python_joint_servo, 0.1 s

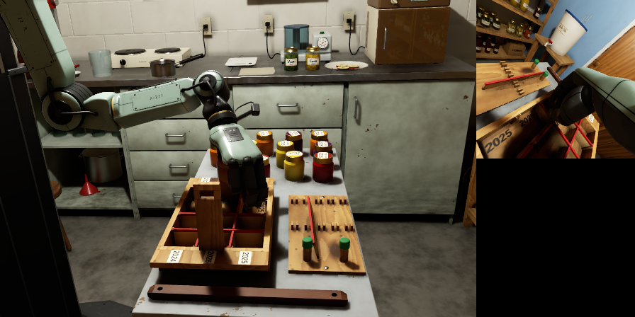R joints -21 6 95 -42 -81 64, 602 53 87, 11 -12 -99, 71 -69 16, 13, tips 19 40 149, 31 72 150, 8 73 150, -13 48 80. Torso joints 749. Base. Camera 952 -715 531, -40 83 -38, 91 42 -5
arm.servo_j([-0.362, 0.109, 1.660, -0.726, -1.411, 1.114])
arm.gripper.move(0.013)
arm.move_thumb(0.019, 0.040, 0.149)
arm.move_index(0.031, 0.072, 0.150)
arm.move_middle(0.008, 0.073, 0.150)
arm.move_ring(-0.013, 0.048, 0.080)
torso.move(0.749)
base.move(0.000, 0.000, 0.000)

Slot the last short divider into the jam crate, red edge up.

arm.servo_j([-0.336, 0.094, 1.667, -0.687, -1.280, 1.006])
arm.move_thumb(0.019, 0.040, 0.148)
arm.move_ring(-0.013, 0.048, 0.079)
